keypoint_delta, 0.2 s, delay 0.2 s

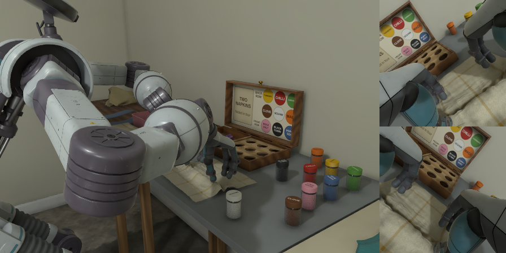R 82 452 980, -1 100 0, 78 1 62, 35, tips 21 30 153, 30 85 154, 6 86 155. L 0 451 1117, 0 100 0, -91 0 -41, 37, tips 21 -29 153, 30 -87 154, 6 -87 154. Base. Camera 497, -1 28 96, 100 4 0

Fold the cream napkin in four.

R500512500493501495509501508t500494500i500506500m500506500 L500512500490501495510501504t500507500i500494500m500494500 B500500500
